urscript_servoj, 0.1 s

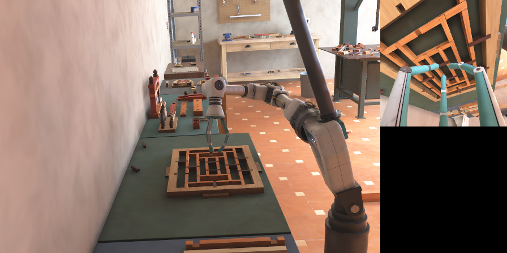R joints 142 85 -110 110 -65 87 83, 498 -299 75, 7 38 -92, -56 78 28, 30, tips 0 -21 200, 19 11 200, -19 11 199. Torso joints 126. Base. Camera 549 1380 710, 3 -96 -29, -100 -1 -6
servoj([2.4700, 1.4766, -1.9161, 1.9231, -1.1313, 1.5200, 1.4547])
rq_move(211)
set_thumb([0.000, -0.021, 0.200])
set_index([0.019, 0.011, 0.200])
set_middle([-0.019, 0.011, 0.199])
set_torso([0.126])
set_base([0.000, 0.000, 0.0000])

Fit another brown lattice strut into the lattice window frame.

servoj([2.4327, 1.3866, -1.9016, 1.8427, -1.1591, 1.4680, 1.2441])
set_thumb([0.000, -0.022, 0.199])
set_index([0.019, 0.011, 0.199])
set_middle([-0.018, 0.011, 0.199])
set_base([0.000, 0.000, -0.0001])
